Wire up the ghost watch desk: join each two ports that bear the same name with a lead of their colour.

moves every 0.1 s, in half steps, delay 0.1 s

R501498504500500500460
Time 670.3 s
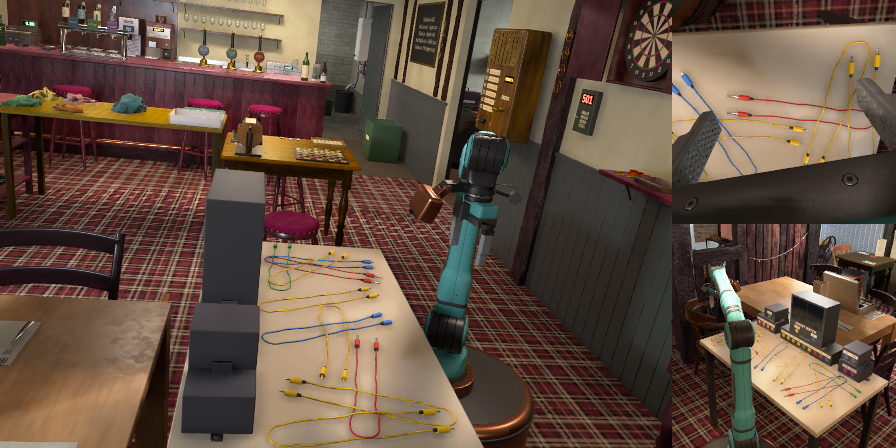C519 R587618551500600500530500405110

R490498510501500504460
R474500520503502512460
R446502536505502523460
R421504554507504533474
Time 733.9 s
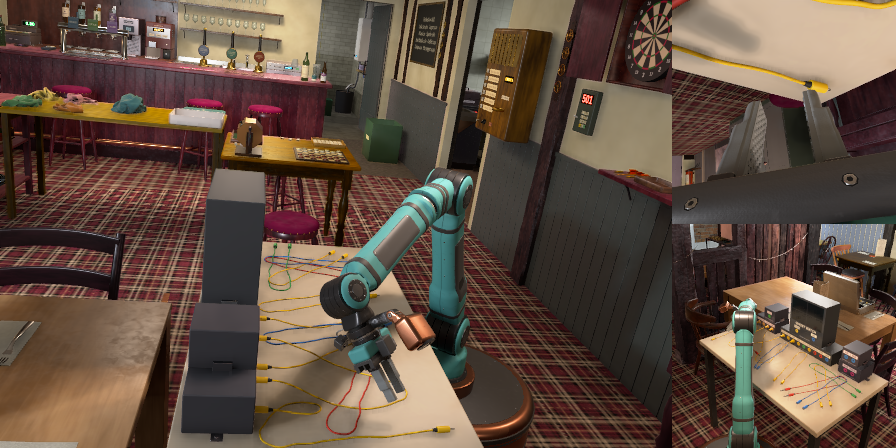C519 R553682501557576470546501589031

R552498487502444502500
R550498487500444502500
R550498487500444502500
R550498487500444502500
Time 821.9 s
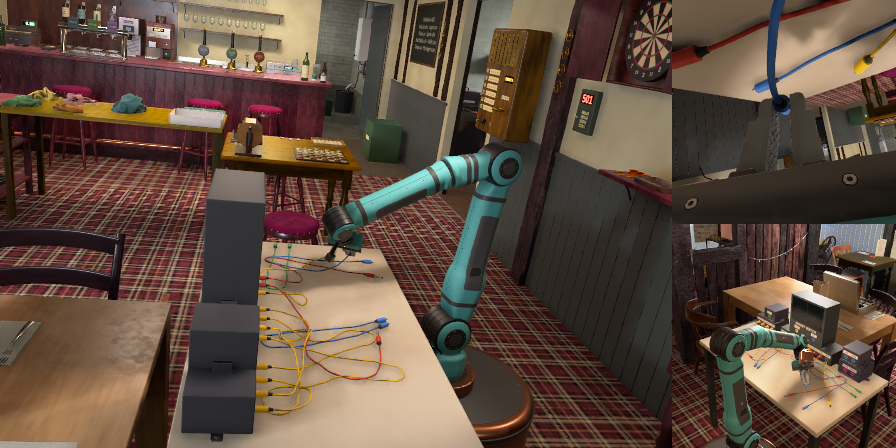C519 R532682696524567571405501531011

R438498466500444502500
R438498466500444502500
R440500466500444500500
R439498464500444500500
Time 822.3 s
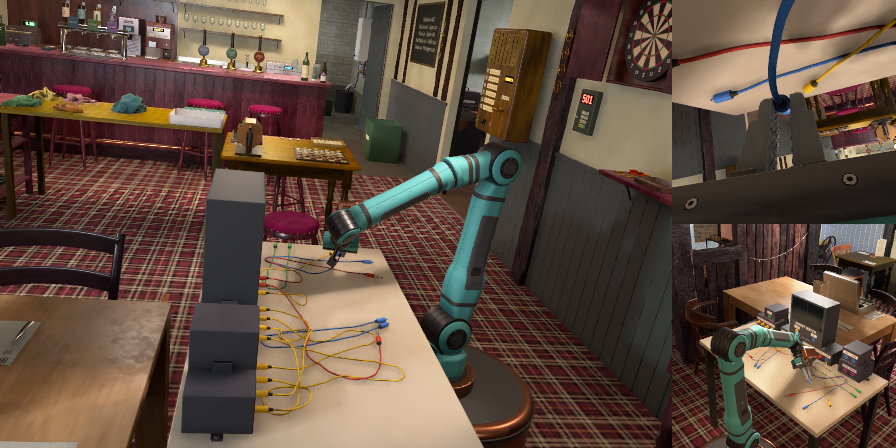C519 R522682691503567575400500503011

R439498464498444500500
R439498464498444502500
R437498464498444502500
R437498464500444502500
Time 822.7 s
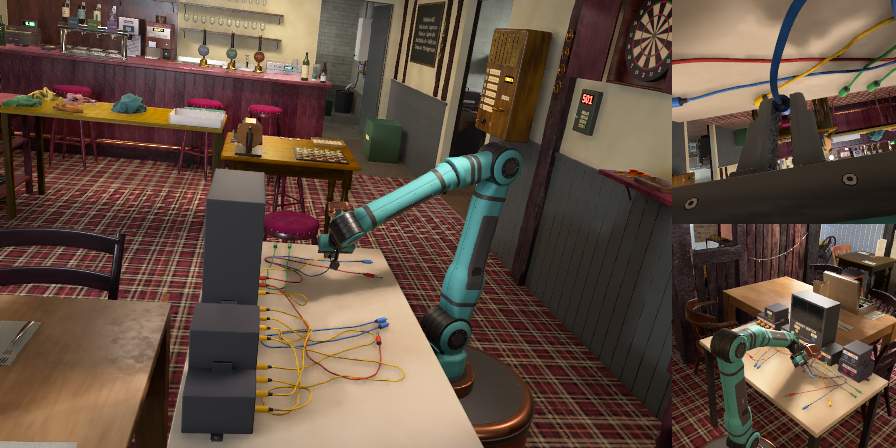C519 R513682685482567572403501474011

R437498464500444502500
R439498464500444502500
R439498464498444502500
R441498464498444500500
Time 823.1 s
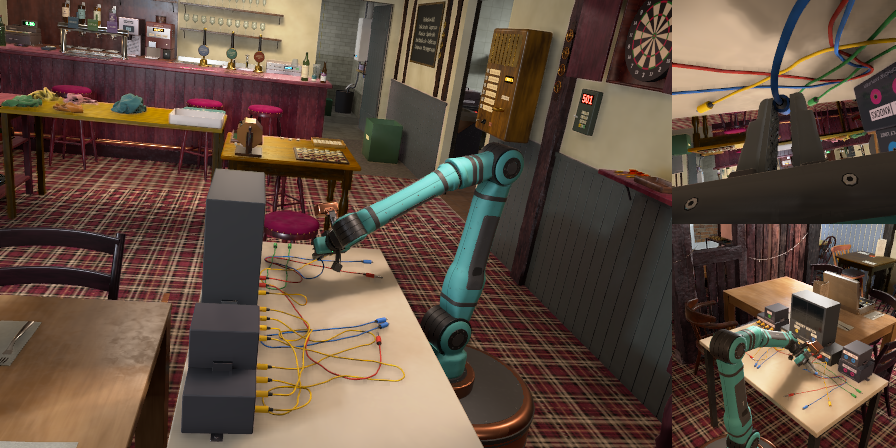C519 R504682680464567565413501451011

R439498462498444500500
R439498462498444500500
R439498462498444502500
R439498464498444502500
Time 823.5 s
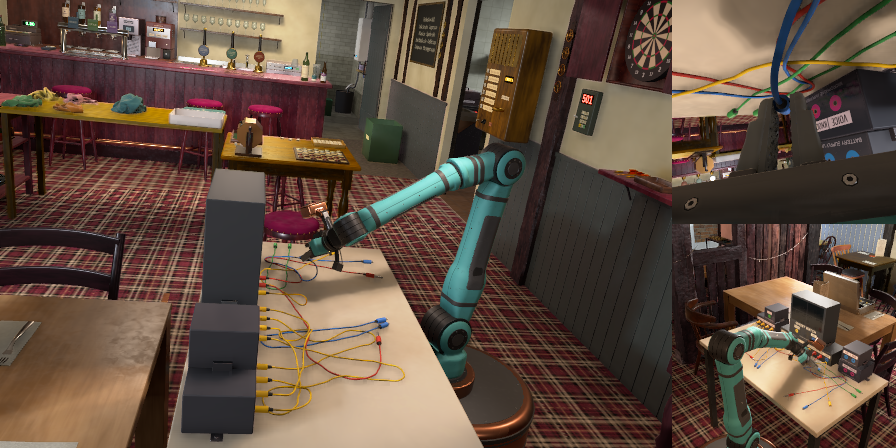C519 R495682675447567552430501428011

R441496464498444502500
R441496464498442502500
R441496464498444502500
R441498464498444502500
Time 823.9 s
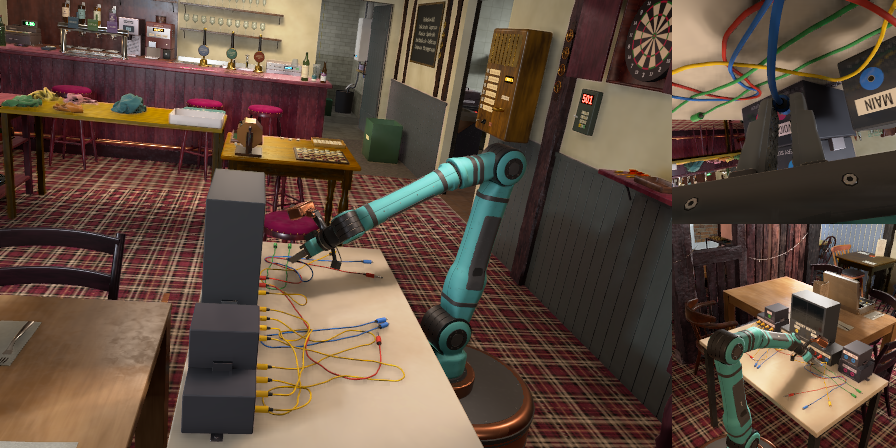C519 R484682668433567532457500410011

R441498464500444502500
R441498465501444504500
R443500465500446508500
R448508468499448516500
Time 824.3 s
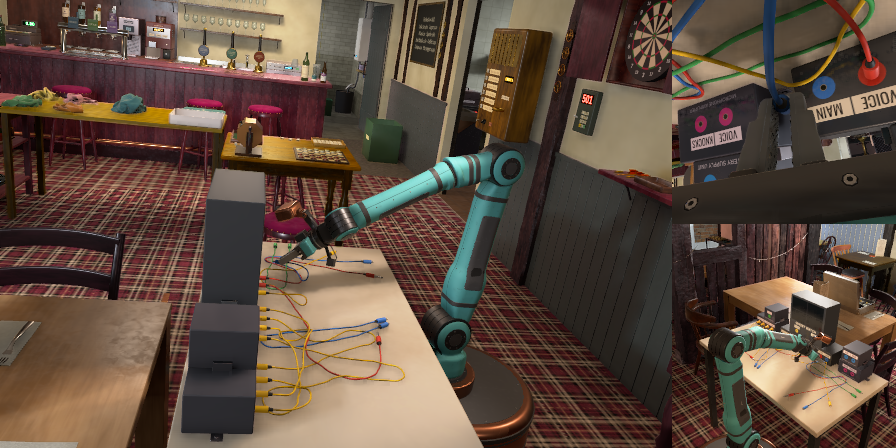C519 R475682663426567512485501401011

R455518471498454521500
R465530479498466519500
R477540487499478515500
R488536492
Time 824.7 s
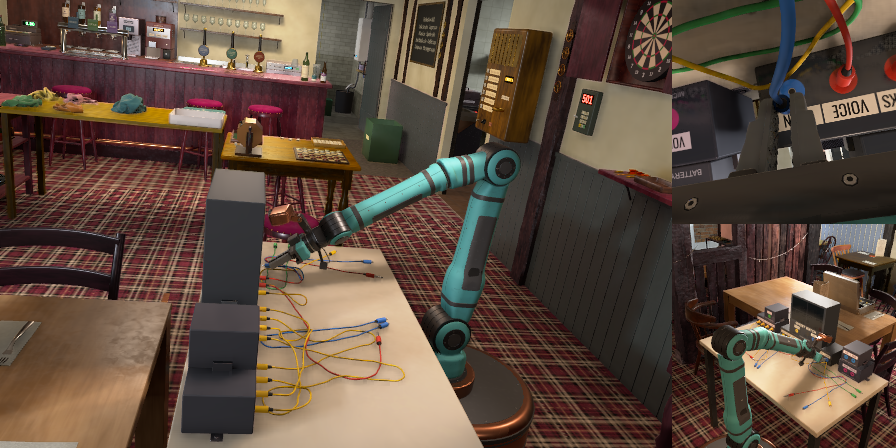C519 R468685658420560494507500400011

R495524495
hold
hold
hold
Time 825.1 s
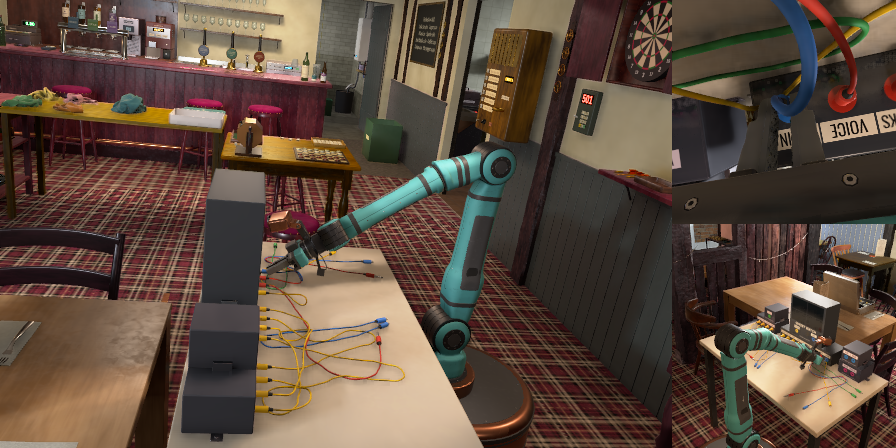C519 R467689658419558491511500401011

hold
R496496501
R490496500498498500500
R484496499
R482496500
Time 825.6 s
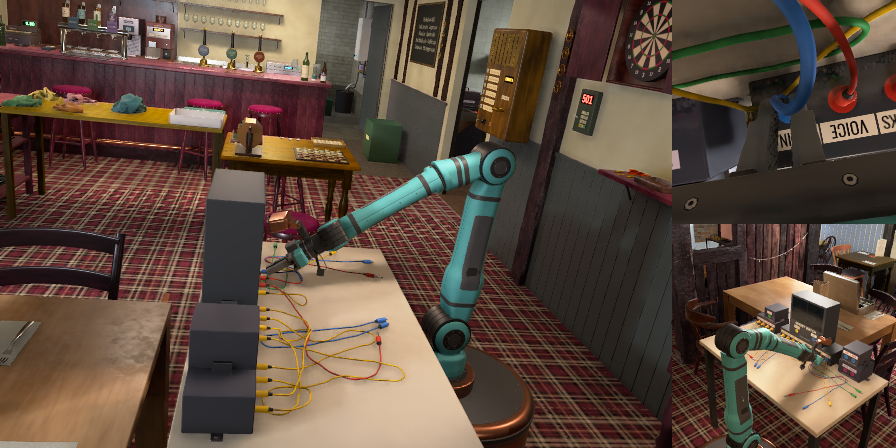C519 R467689657419558491511500401011

R477496499500500502500
R475496497499500504500
R473496498
R479496498499500504500
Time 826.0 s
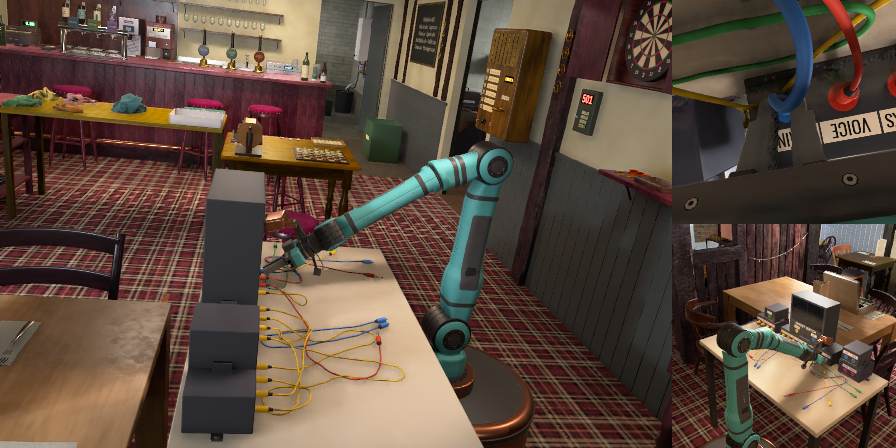C519 R464689657419557490512500401011

hold
R485496499501500504500
hold
hold
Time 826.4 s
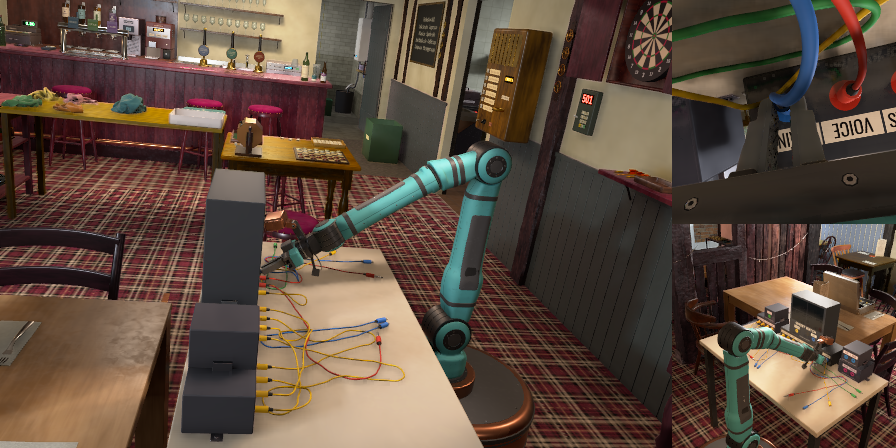C519 R463689657418556490512500401011

hold
hold
hold
R496498499
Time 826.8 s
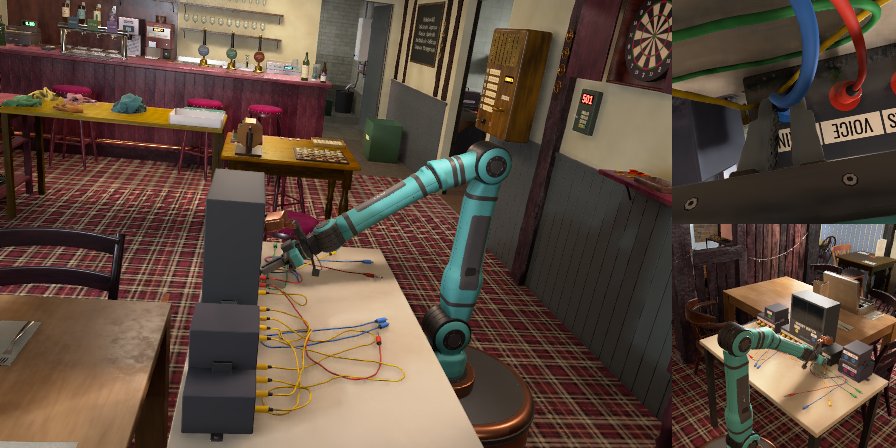C519 R463689657418556490512500401011

R504498501
R508500500500500500500
hold
hold
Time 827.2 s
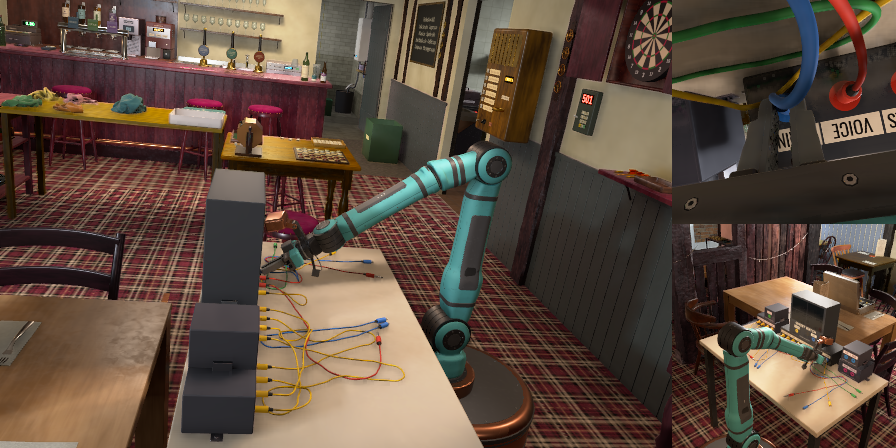C519 R463689657417556490512500401011

hold
hold
hold
hold
R504500501500500500521
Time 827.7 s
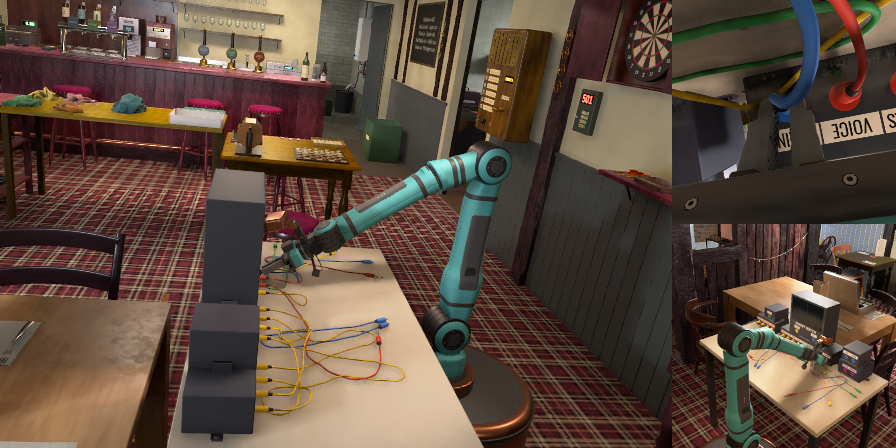C519 R463689657417556490512500401010

R502498502
hold
hold
R507490503500502498500
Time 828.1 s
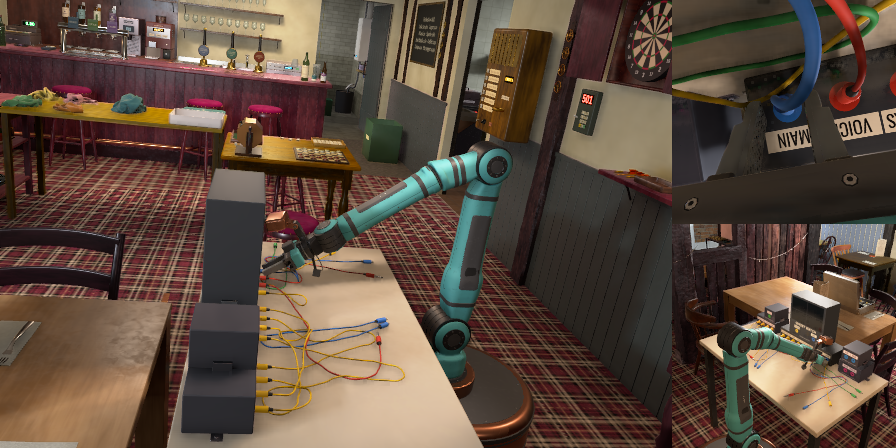C519 R464689657417556490512500401031

R515482505
R522476508500504498500
R527472511501504496500
R527470519500510492500
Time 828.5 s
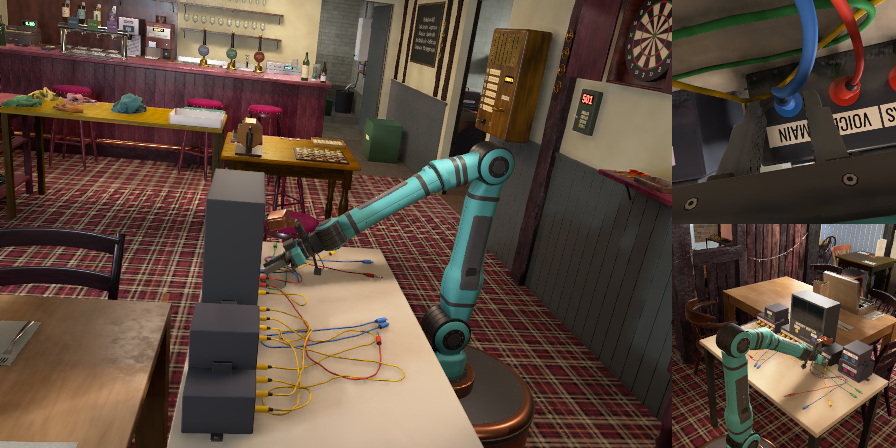C519 R465688658418556491511500401031

R529464529501516487500
R531464538500522482500
R531468549500530480500
R529474561500538480500
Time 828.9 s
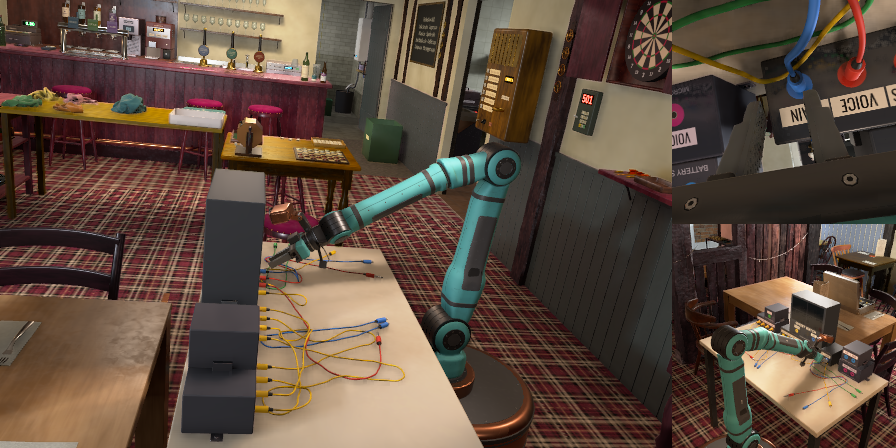C519 R469683661420560497504500400031

R523484571499546484500
R517490578499550488500
R511496581498552490500
R510500584498554492500
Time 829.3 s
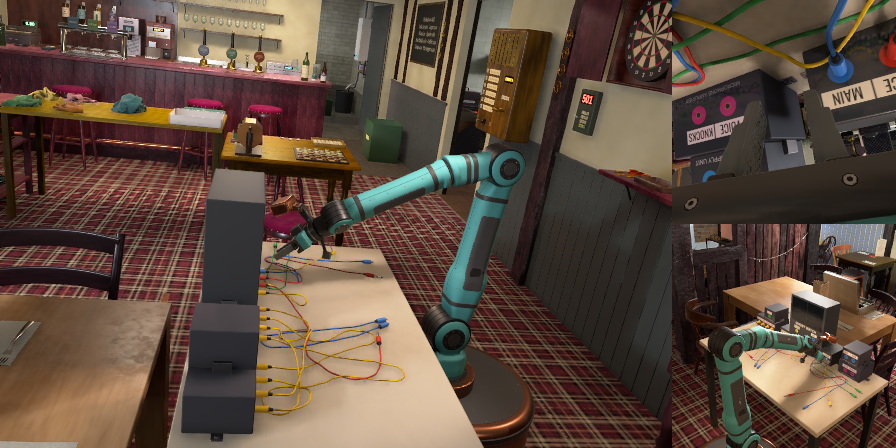C519 R472680669426567510487499401031

R507500582498554492500
R507502582499554494500
R507502582499554494500
R510502584499554494500
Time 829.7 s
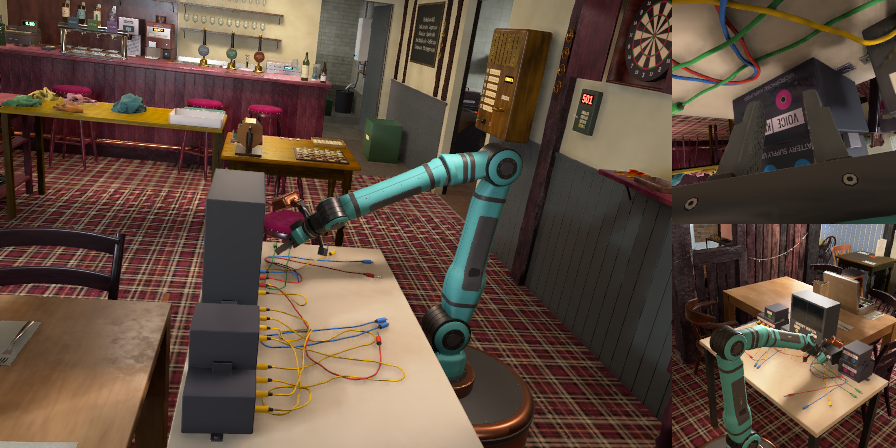C519 R474681683436571529458499409031

R510502584497554495500
R509502582497552495500
R507502582497552497500
R505502581497552497500
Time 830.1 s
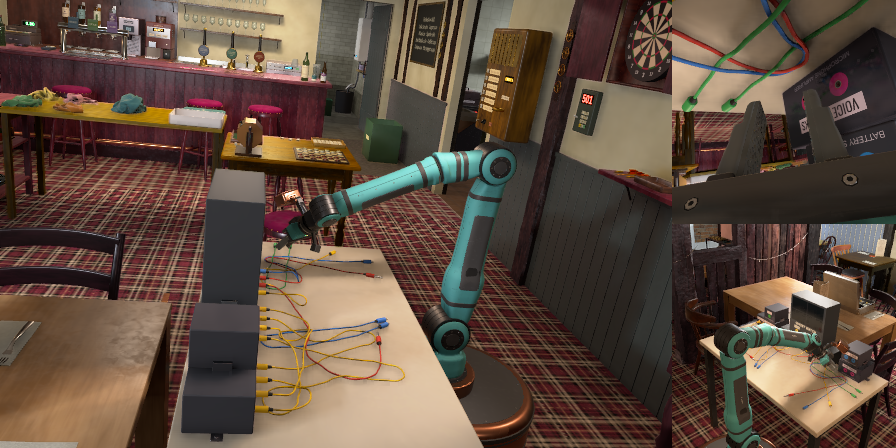C519 R475681695448573544435499424031

R501502582497554497500
R499502582495554495500
R492502579495554495500
R484502577495554497500
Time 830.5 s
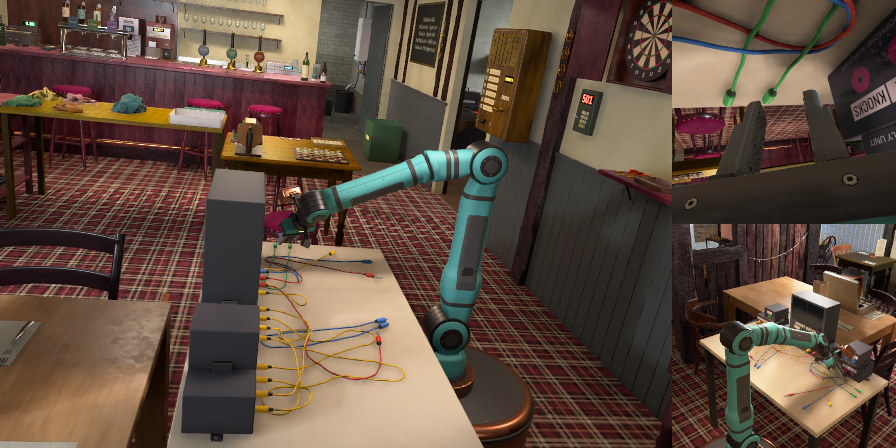C519 R475682707463576554417499445031

R473502573495552497500
R466502569495548497500
R465502559498542498500
R471500547498532498500
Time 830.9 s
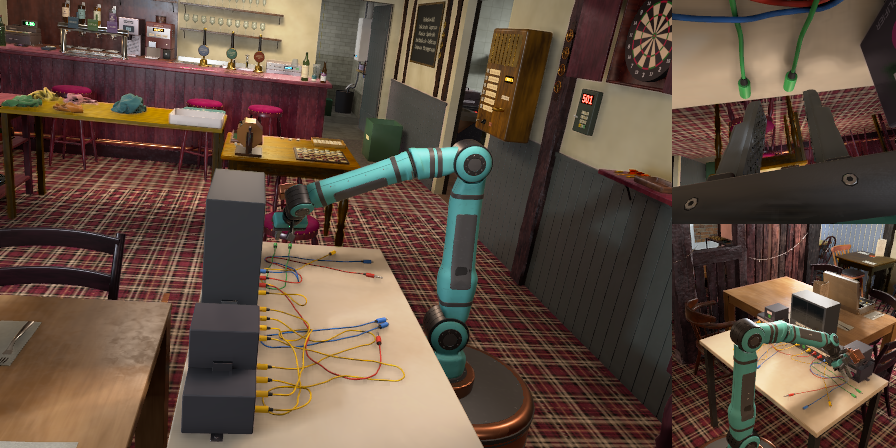C519 R472683719480578559405500469031

R482500528500522500500
R491498516
hold
hold
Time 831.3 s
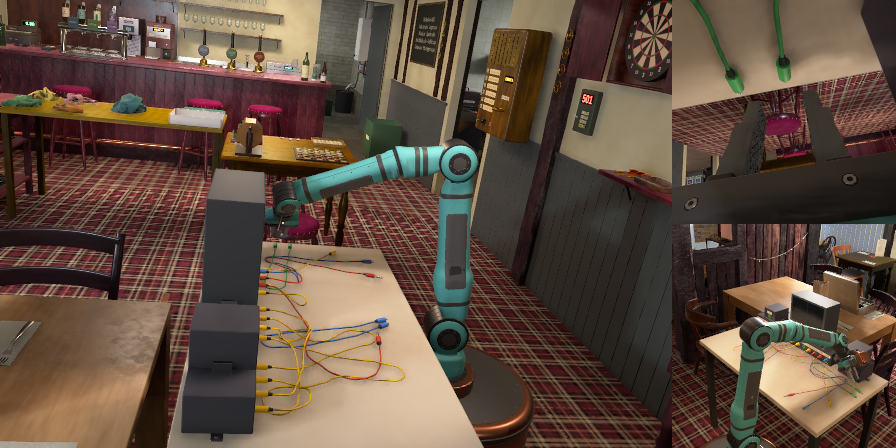C519 R468683725489579561401500483031

R502498500500500500500
hold
R502500500
R499510506506500501500
R497522517515500503500
R492542530526500505500
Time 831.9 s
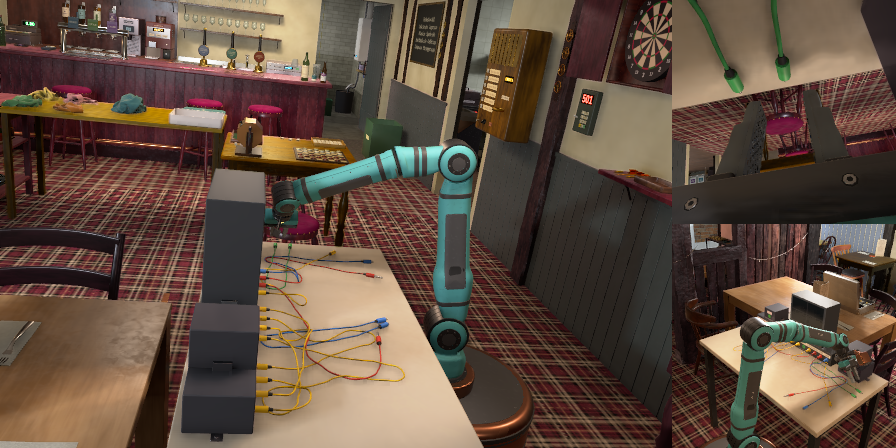C519 R468683725490578561401500484031

R491556537534498505500
R493560532532498505500
R496556521526498505500
R498540511
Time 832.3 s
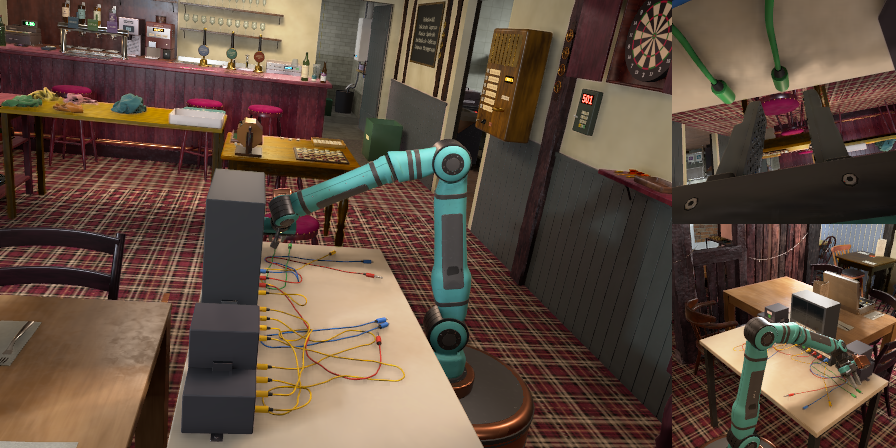C519 R467691730488569572401500483031

R501522504509500502500
hold
hold
hold
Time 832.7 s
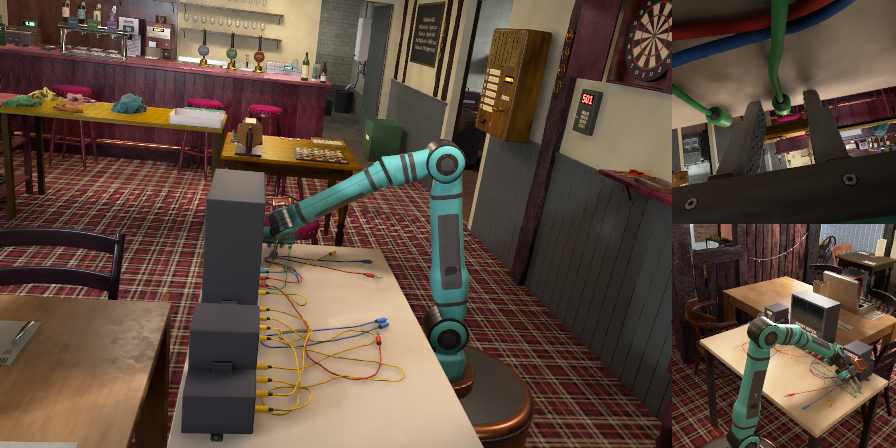C519 R466696731487564576401500483031

hold
R502496500500500500468
hold
hold
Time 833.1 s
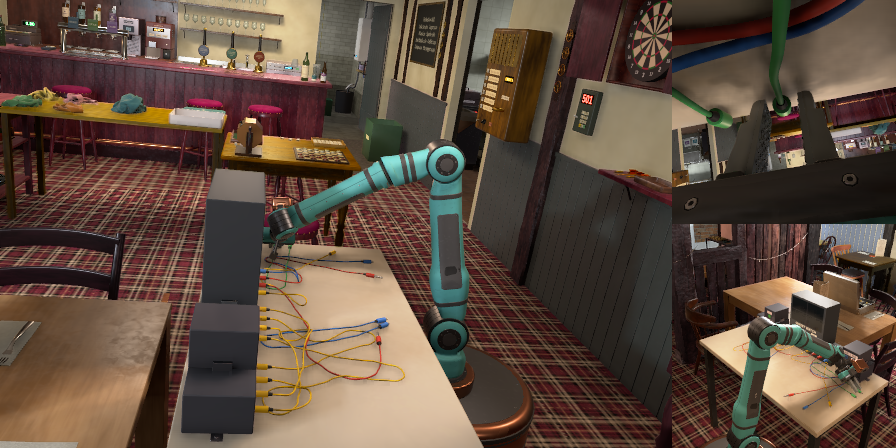C519 R466696731487563576401500483014

hold
R502498500
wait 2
R510478492500498500500
R519458482498494500500
R532434456496484501500
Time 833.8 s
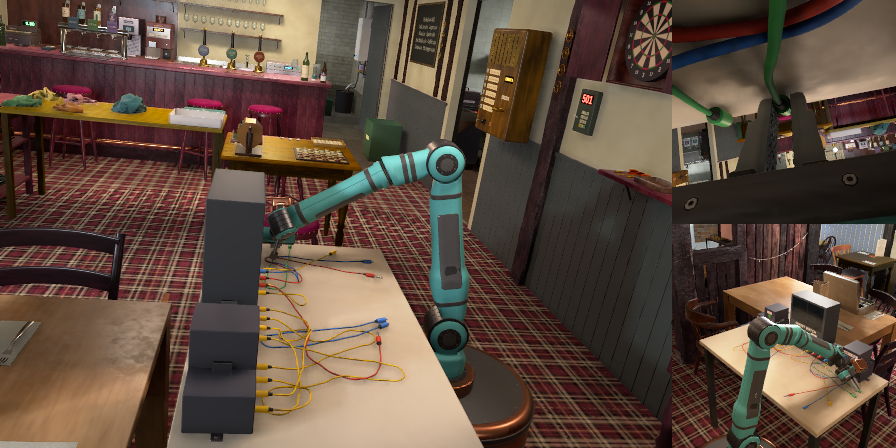C519 R466695731487563576402500483012

R542420428494472499500
R541426395492460500500
R536440372493452497500
R525462358496448499500
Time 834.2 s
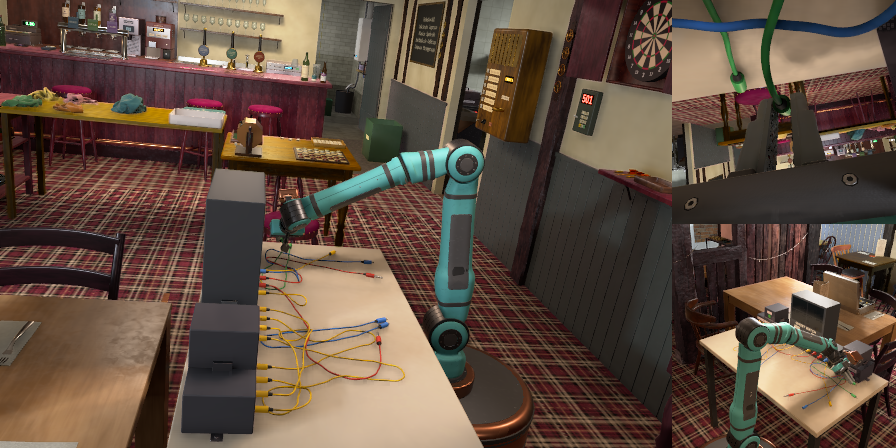C519 R472685720477566572405500469012

R519478351498446498500
R512488348498444500500
R510494346498444500500
R508496345498444500500
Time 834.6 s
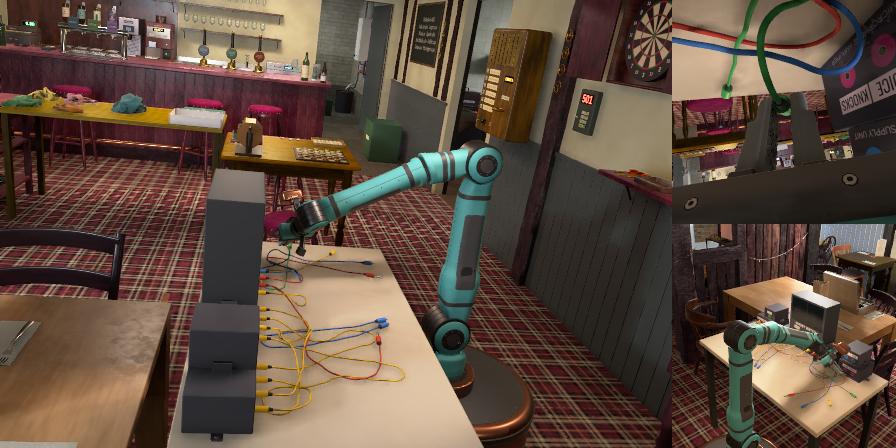C519 R474681698459566562417501444012

R508498345498444500500
R507498343498444500500
R507498343498442500500
R507498343498442498500
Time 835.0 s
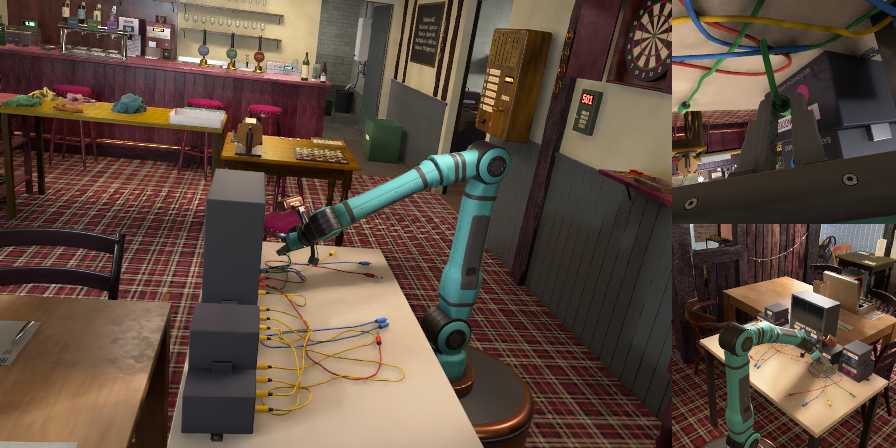C519 R475681676443566548436501423012

R510498345498442498500
R510498345498444498500
R509498343498444500500
R507500343498444500500
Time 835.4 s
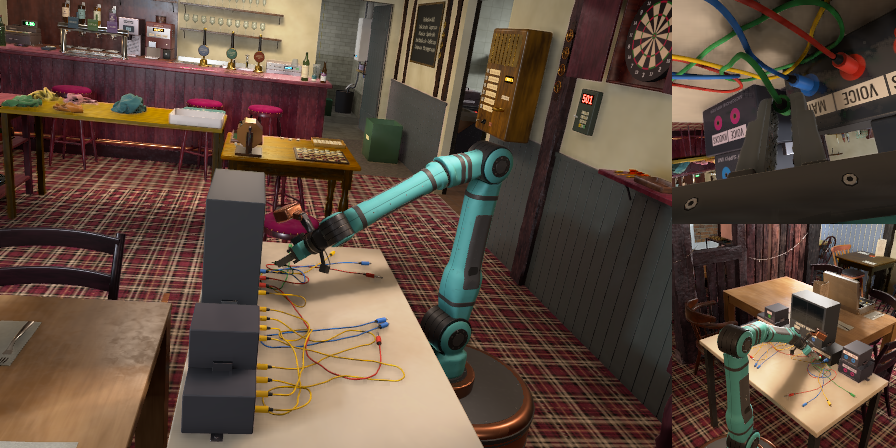C519 R476681652432567530460501408012

R507500343498442500500
R505500343498442502500
R504504346499444506500
R497516353499448513500
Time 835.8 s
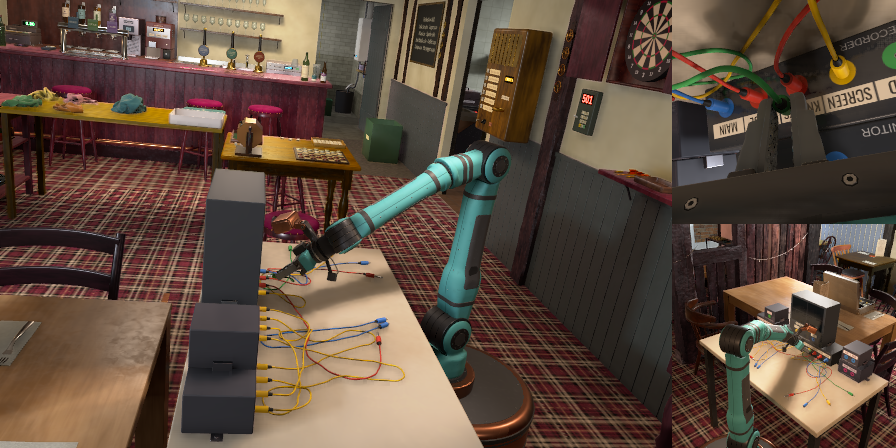C519 R477681629426567509488501401012

R492530369497454515500
R487544402497464513500
R485550438
R489538468
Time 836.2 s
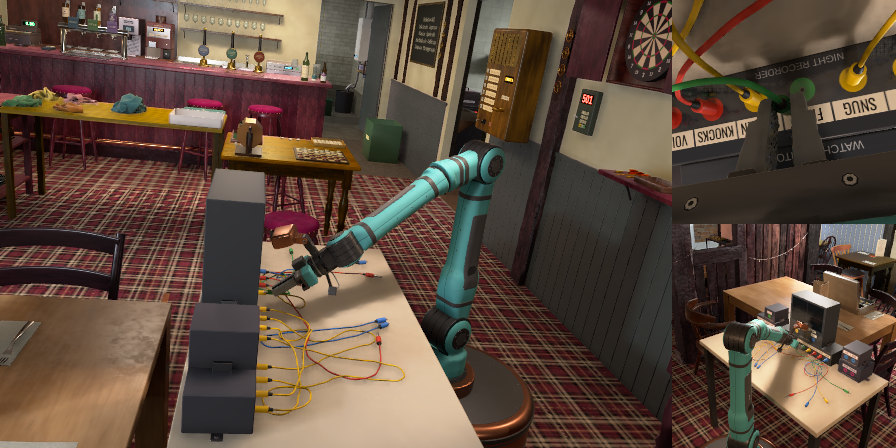C519 R476685611422561492511500401012

hold
hold
R500502500
hold
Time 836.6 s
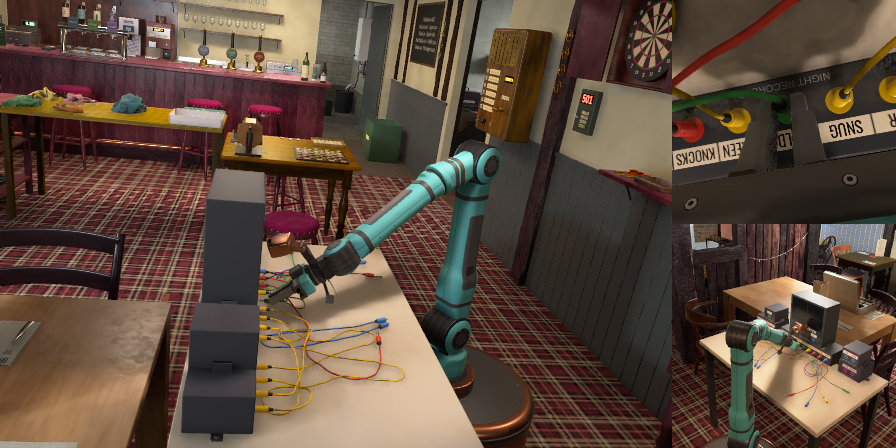C519 R475689608421561489514500401012

hold
R496498501
R490498500
R484496501
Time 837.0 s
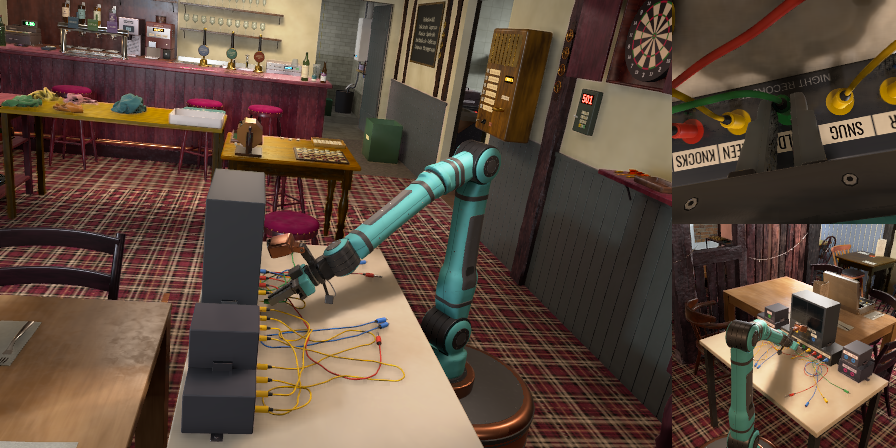C519 R474689608421561489514500401012

R482498500
R480496500499500504500
R479498498499500506500
R481498498500500508500
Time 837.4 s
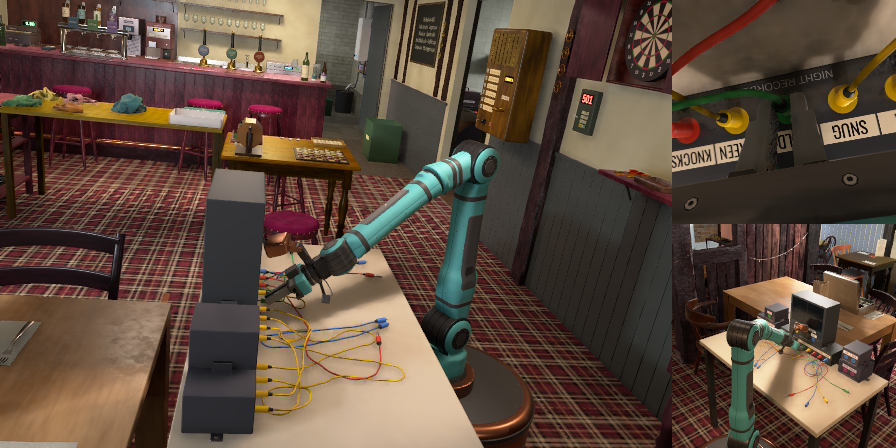C519 R472689608421560489514500401012

hold
hold
hold
hold
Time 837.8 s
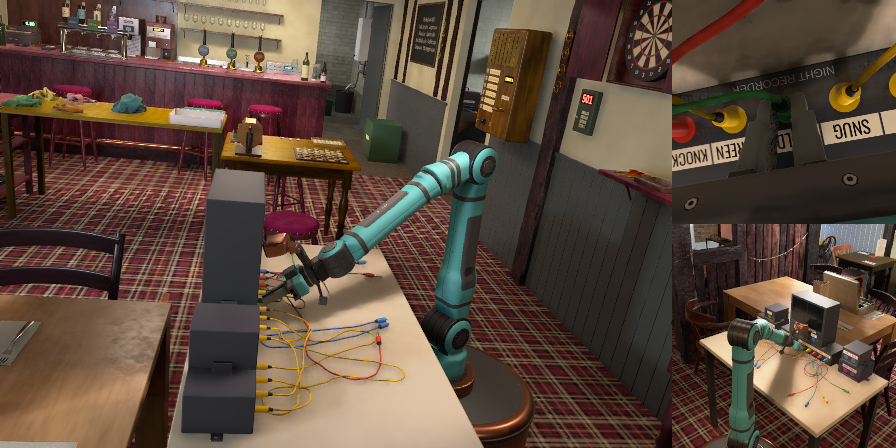C519 R470689607419558489514500401012

hold
R489498498498502502500
R483496497499504504500
R481496498
R485496499
R487496499
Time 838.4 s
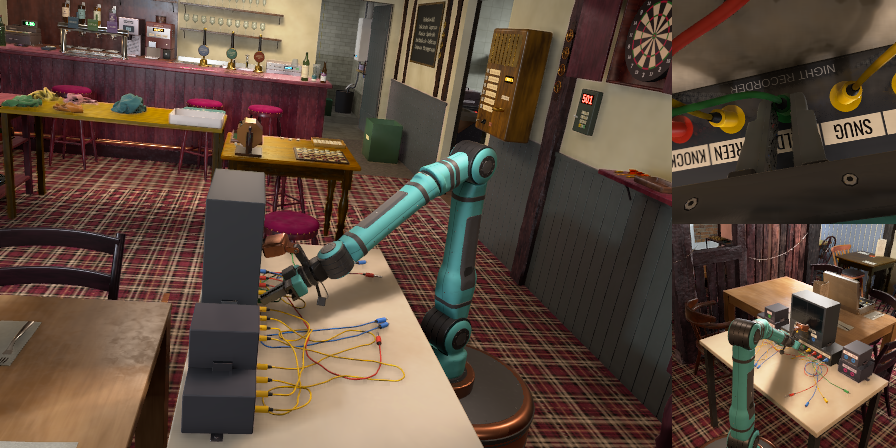C519 R469689607419558490512500401012

hold
hold
R498498500498500502500
R506498501500500500500
R508498500
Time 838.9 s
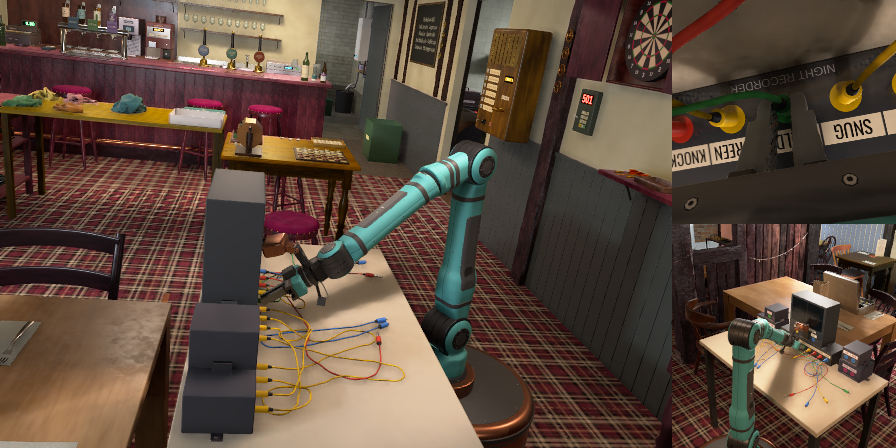C519 R469689607419558491512500401012

hold
hold
R507498503
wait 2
R504498501500500500519
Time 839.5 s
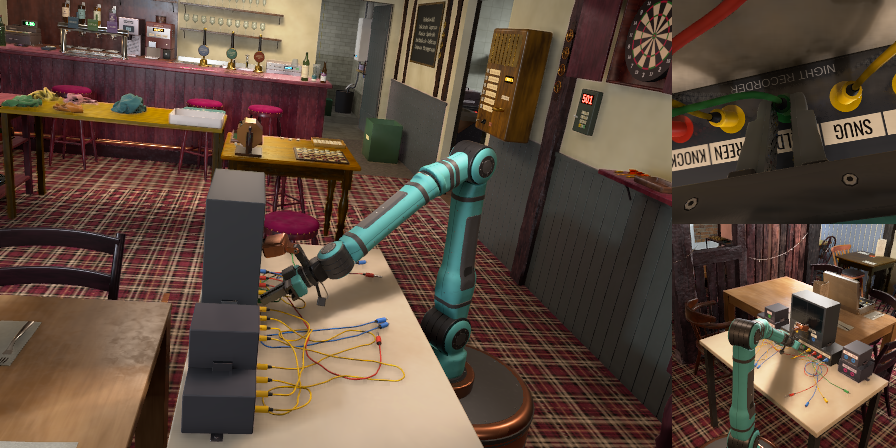C519 R469689607419558491512501401012

hold
hold
R503494503
R514480509500502498500
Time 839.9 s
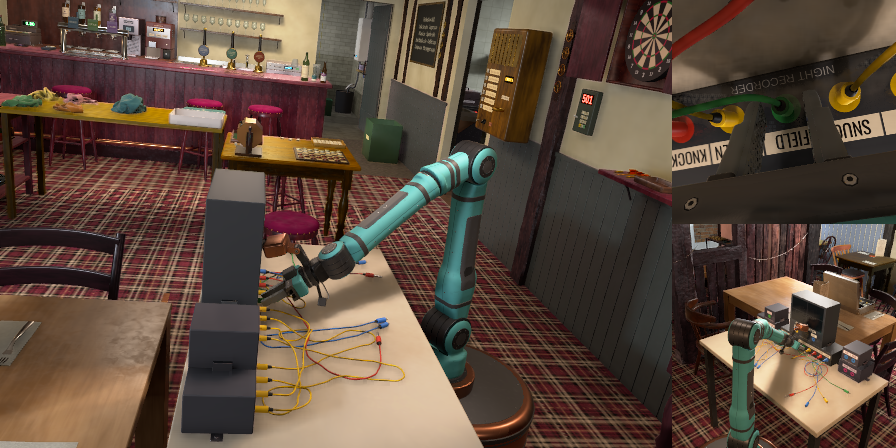C519 R469689607419558491512501401031

R527462521499506496500
R541446548500516490500
R545442578500528482500
R541452606500540480500
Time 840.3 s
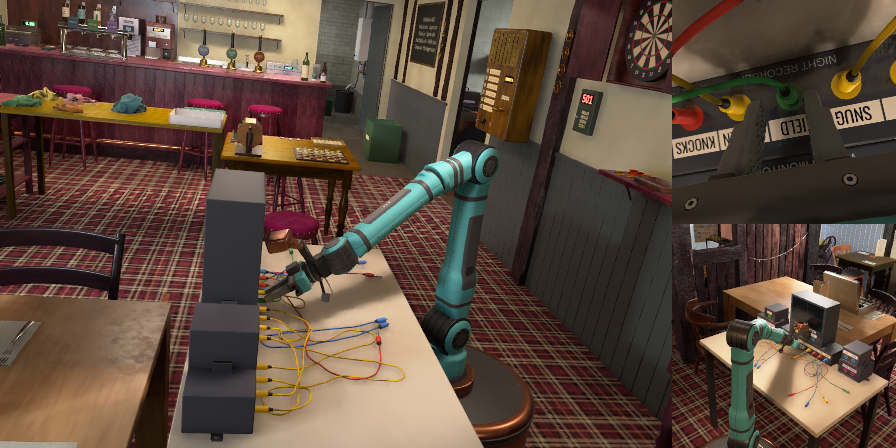C519 R472686609419559493509500400031

R534466622500548480500
R524482632499552484500
R515494638499554486500
R510500641498556490500
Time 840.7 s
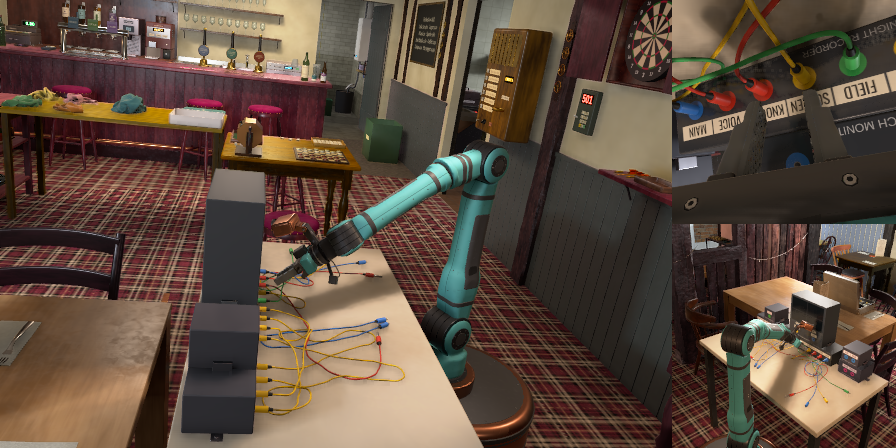C519 R478680626426567509488500401031

R508502643498556492500
R508502643498558492500
R508502643498558492500
R508504643498558492500
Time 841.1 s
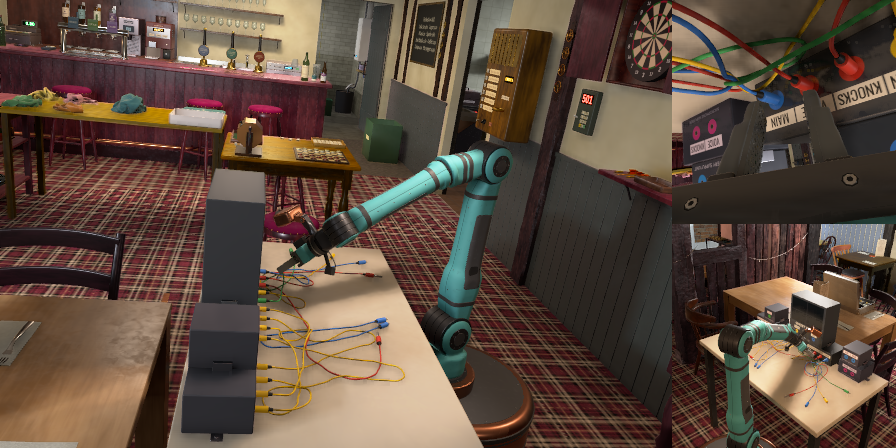C519 R479680646435571527461499408031

R508504642497558495500
R508504642497556495500
R508504643497556495500
R508504643497558495500
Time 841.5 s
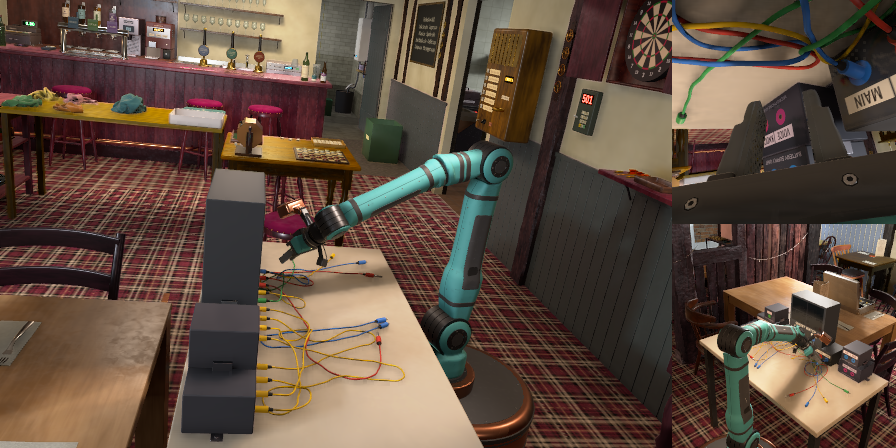C519 R480681665446573541439499421031

R508504643497558495500
R508504643497558497500
R508504643495558497500
R510504641495556497500
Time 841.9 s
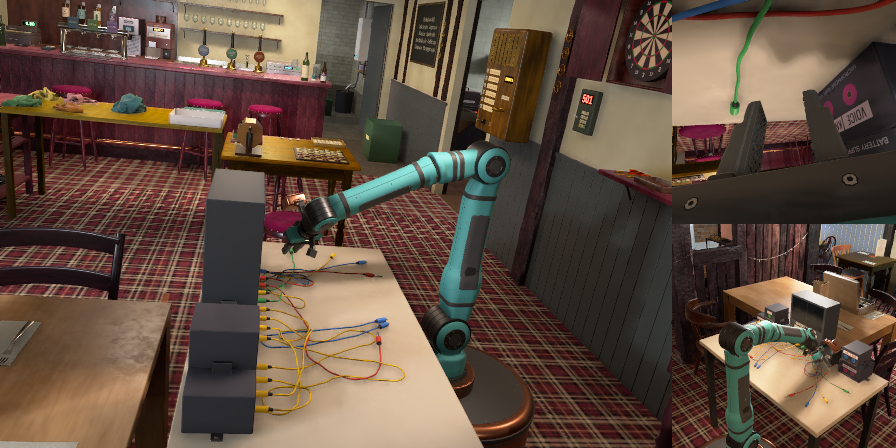C519 R481682688464576554417500444031

R510504635495554497500
R509502617498546498500
R508500592498538498500
R505500560
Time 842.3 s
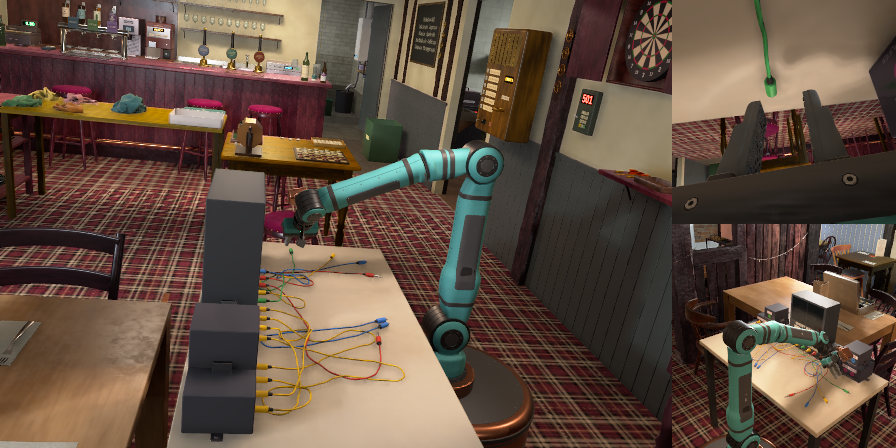C519 R482683708481579559405500469031

R503498534500514500500
hold
hold
hold
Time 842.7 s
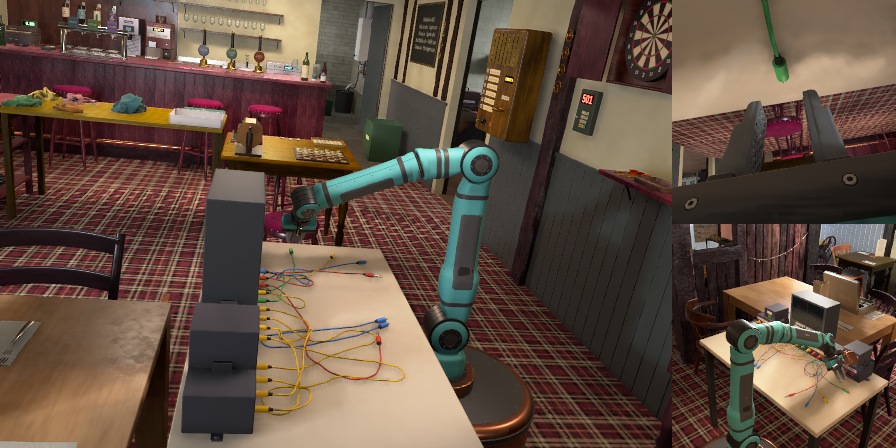C519 R483683715487579560402500479031

hold
R499506504506500501500
R498514511513502503500
R496526521524504505500
R496536528530506506500
